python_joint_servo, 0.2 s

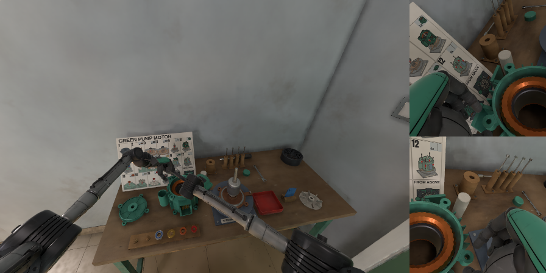R joints 43 -2 -68 67 0 -75 95, 515 97 151, 10 20 -97, 90 -43 0, 16, tips 15 25 124, 15 68 125, 6 43 74, -10 40 66, -22 39 60. L joints 37 29 -27 58 67 -57 -26, 584 245 153, -10 -22 -97, -90 43 -1, 16, tips 15 -25 124, 15 -68 125, 6 -43 74, -10 -40 66, -22 -39 60. Torso joints 414. Base. Camera 91 10 733, 83 9 -56, 11 -99 0
right.servo_j([0.743, -0.029, -1.185, 1.176, 0.007, -1.314, 1.666])
right.gripper.move(0.016)
right.move_thumb(0.015, 0.025, 0.124)
right.move_index(0.015, 0.068, 0.125)
right.move_middle(0.006, 0.043, 0.074)
right.move_ring(-0.010, 0.040, 0.066)
right.move_little(-0.022, 0.039, 0.060)
left.servo_j([0.646, 0.507, -0.466, 1.005, 1.165, -0.987, -0.457])
left.gripper.move(0.016)
left.move_thumb(0.015, -0.025, 0.124)
left.move_index(0.015, -0.068, 0.125)
left.move_middle(0.006, -0.043, 0.074)
left.move_ring(-0.010, -0.040, 0.066)
left.move_little(-0.022, -0.039, 0.060)
torso.move(0.414)
base.move(0.000, 0.000, 0.000)

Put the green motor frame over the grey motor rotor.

right.servo_j([0.774, -0.031, -1.267, 1.099, 0.048, -1.246, 1.732])
right.move_index(0.015, 0.069, 0.125)
right.move_middle(0.006, 0.043, 0.073)
right.move_little(-0.021, 0.039, 0.060)
left.servo_j([0.646, 0.476, -0.466, 0.931, 1.175, -0.943, -0.514])
left.move_thumb(0.015, -0.025, 0.125)
left.move_index(0.015, -0.068, 0.126)
left.move_ring(-0.010, -0.040, 0.067)
left.move_little(-0.021, -0.039, 0.060)
